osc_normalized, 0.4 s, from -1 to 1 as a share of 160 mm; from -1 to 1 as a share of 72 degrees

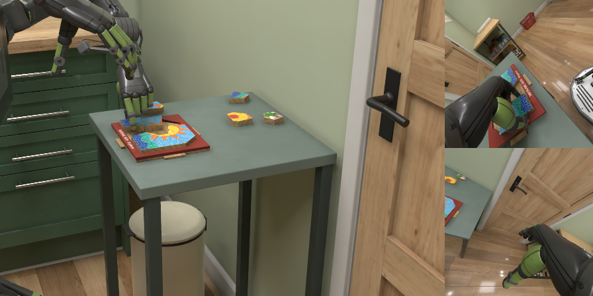R 334 -361 300, 0 0 -100, 100 0 0, 96, tips 15 -12 123, 21 106 124, 4 106 125, -13 107 122, -28 104 102. L 376 82 28, 3 -1 -100, -20 98 -1, 28, tips 15 -16 124, 15 -75 126, 7 -44 67, -10 -42 60, -22 -41 54. Base. Camera 430 -1417 635, 10 90 -41, 99 -10 2

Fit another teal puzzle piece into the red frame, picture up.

[0.000, 0.000, 0.000, 0.000, 0.000, 0.000, -1.00, 0.000, 0.000, 0.000, 0.000, 0.000, 0.000, 0.000, 0.000, 0.000, 0.000, 0.000, 0.000, 0.000, 0.000, 0.000, -0.002, 0.005, 0.051, 0.001, 0.001, 0.004, 0.03, -0.003, 0.091, 0.003, -0.001, -0.107, 0.001, 0.000, 0.000, 0.019, 0.001, 0.010, 0.017, -0.002, 0.003, 0.013, 0.000, 0.000, 0.000]
